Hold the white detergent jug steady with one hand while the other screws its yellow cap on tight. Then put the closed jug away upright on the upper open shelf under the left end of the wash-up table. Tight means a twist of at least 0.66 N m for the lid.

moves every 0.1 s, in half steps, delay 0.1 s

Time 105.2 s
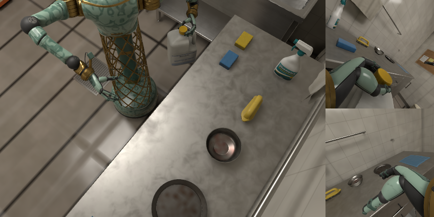C569 R446754374588546509509503400081t513491604i518587605m504588606e363713422 L522802485426510434434499575037t514487605i519436605m503438605e511755526

hold
Lt506458483m501512496
hold
hold
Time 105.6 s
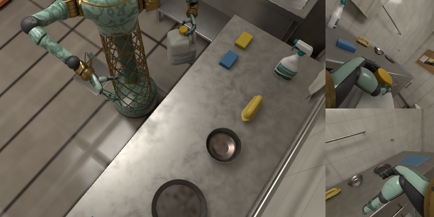C569 R446754374588546509509503400081t513491604i518587605m504588606e363713422 L522802485426510434434499575037t514487605i519436605m503438605e511755526

hold
R496502502 L498500502
R496510502e506508498 L498506502e502510498
R498520502e506518498 L496516502e502518500
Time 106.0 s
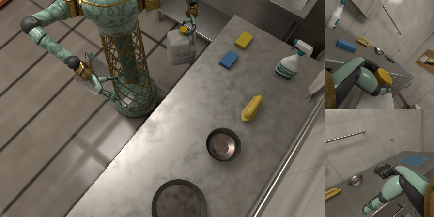C569 R446754374588546509509503400081t513491604i518587605m504588606e363713422 L522802485426510434434499575037t514487605i519436605m503438605e510756526

R498528502e506528498 L496526502e502528500
R496536502e504536498 L498534502e502538498
R496546502e504544496 L498542502e502546496
R496552502e504546494 L498548502e502552494
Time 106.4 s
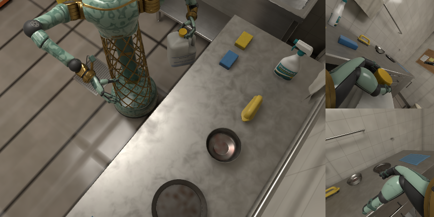C569 R446760374588546509509503400081t513491604i518587605m504588606e363719422 L522808485426510434434499575037t514487605i519436605m503438605e511762526

R496546502e506542496 L498544500e502546496
R496544502e504542498 L496540502e502544498
R496538504e504540498 L496536502e500538500
R496538504e506538498 L498536502e502538500
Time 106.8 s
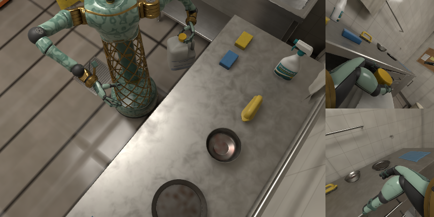C569 R446771374588546509509503400081t513491604i518587605m504588606e363729422 L522819485426510434434499575037t514487605i519436605m503438605e511773525

R498540502e506540498 L498536502e502540500
R498544502e506542496 L498538502e502542500
R496540502e506540498 L498538502e502540500
R496544502e504542498 L498542502e502544498
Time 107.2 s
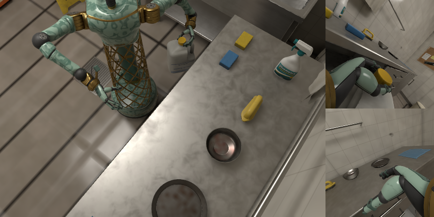C569 R446780374588546509509503400081t513491604i518587605m504588606e364738422 L522828485426510434434499575037t514487605i519436605m503438605e510782525

R496544502e504544498 L498542502e502544498
R498544502e504542498 L498540502e502542500
R498542502e506542498 L498538500e500540500
R496542502e504542498 L498540500e500542500
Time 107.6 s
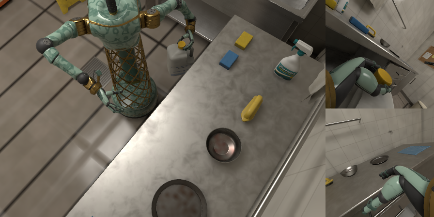C569 R446790374588546509509503400081t513491604i518587605m504588606e364748422 L522837485426510434434499575037t514487605i519436605m503438605e511791525

R496542502e504542498 L496540502e500544500
R496542502e504542498 L496538502e502542500
R496542502e504540498 L498538502e502540498
R498540502e506538498 L498536502e502540498
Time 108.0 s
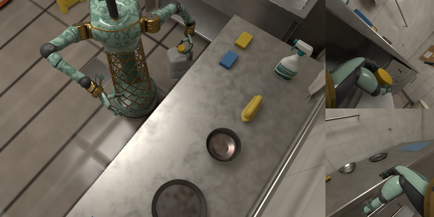C569 R446799374588546509509503400081t513491604i518587605m504588606e363757422 L522847485426510434434499575037t514487605i519436605m503438605e510801525

R498538502e506538498 L498536502e502538500
R498534502e504536500 L498532502t506459483i498529489e502534502
R496526502e504530502 L498522502e502524504
R496514502e504516502 L498510500e502516502
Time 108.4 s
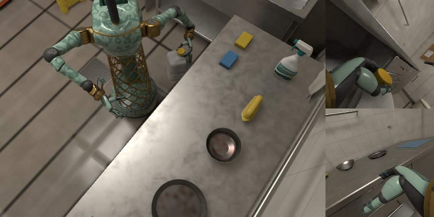C569 R446807374588546509509503400081t513491604i518587605m504588606e364766422 L522855485426510434434499575037t514487605i519437605m503438605e511809525

L498502500e502508500
Le502504498
hold
hold
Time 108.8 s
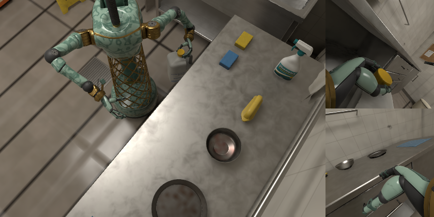C569 R446809374588546509509503400081t513491604i518587605m504588606e364768422 L522857485426510434434499575037t513487605i520437605m503438605e510811526

L498498502
hold
Li496530489m501513496
hold
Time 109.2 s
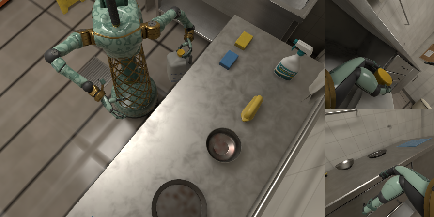C569 R446809374588546509509503400081t513491604i518587605m504588606e364768422 L522857485426510434434499575037t513487605i520437605m503438605e510811526

hold
Lt508457482i502528491m503514495
hold
hold
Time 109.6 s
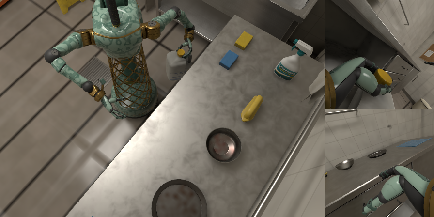C569 R446809374588546509509503400081t513491604i518587605m504588606e364768422 L522857485426510434434499575037t515487605i515436605m502439605e510811526

Lt503457482i501530490m502512496
hold
Lt504458483i498530489
Lt505459483i495531488
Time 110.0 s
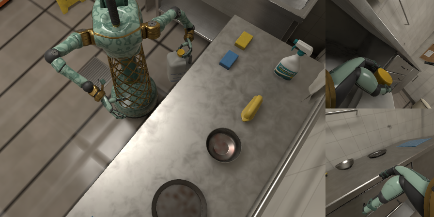C569 R446809374588546509509503400081t513491604i518587605m504588606e364768422 L522857485426510434434499575037t514487605i522437605m504438605e510811526

Lt508461485i496529490m500513496
Lt511463486i502525493
Lt510464487i502524493m503511496
Lt507465488
